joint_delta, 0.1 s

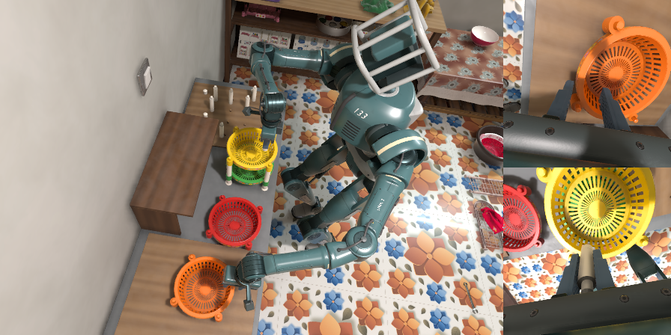R joints 92 18 -80 102 95 -101 107, 397 -19 257, 0 -2 -100, -37 -93 2, 19. L joints 77 47 -83 54 -92 70 -104, 614 411 108, 22 -8 -97, 91 -33 23, 40. Torso joints 341. Base. Camera 713 675 1219, -20 -52 -83, -96 25 8

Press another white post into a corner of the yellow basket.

R504438500460497503522481 L499500499501497498502500 B500500500
